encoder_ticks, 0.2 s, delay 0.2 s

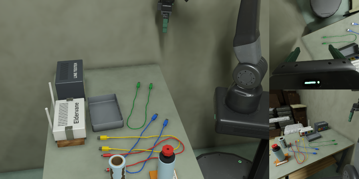R joints 23 20 83 0 77 -24, 444 -231 313, 2 0 -100, -2 100 0, 102. Torso joints 480. Base. Camera 355 1104 939, 14 -78 -61, -98 -18 0
2308,2270,2989,2052,2921,1778,102,480,0,0,2048

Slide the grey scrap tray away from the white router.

2196,2227,3064,2088,2794,1823,57,480,0,0,2048
